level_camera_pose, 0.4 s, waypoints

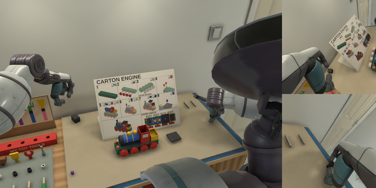R 427 808 956, 4 100 4, 66 -6 75, 12, tips 24 35 133, 26 80 135, 9 55 92. L -316 572 785, 6 100 -2, -24 0 -97, 15, tips 24 -34 133, 26 -83 135, 9 -54 92. Base. Camera 822, 1 56 83, 100 -2 0
R607702489504600504566494575012t500500500i500500500m500500500 L421643446506600498476500403015t500500500i500500500m500500500 B500500500

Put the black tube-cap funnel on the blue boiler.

R607702489504600504566494575006t500503500i500492500 Lt500500501
